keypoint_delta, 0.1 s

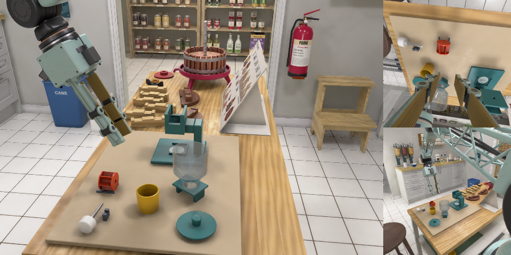R -182 398 771, 48 87 -11, 15 4 99, 43. Camera 569, 0 45 89, 100 -1 0

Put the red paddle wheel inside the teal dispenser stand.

R463530486506496496507496496
